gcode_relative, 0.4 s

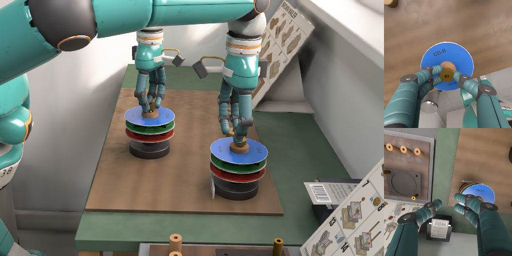R 609 -94 197, 0 0 -100, -29 96 0, 23, tips 0 -20 146, 12 20 146, -12 19 146. L 414 155 134, 1 0 -100, -32 -95 0, 17, tips 0 17 145, 12 -17 146, -12 -17 146. Base. Camera 571 -882 567, -5 90 -43, 100 7 5

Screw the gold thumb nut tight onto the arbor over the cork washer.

T1 G91 G1 X0.0 Y0.0 Z0.0 A0.0 B0.0 C0.0 S22.9
T2 G91 G1 X-0.9 Y1.7 Z-0.6 A0.1 B0.0 C-47.8 S2.5
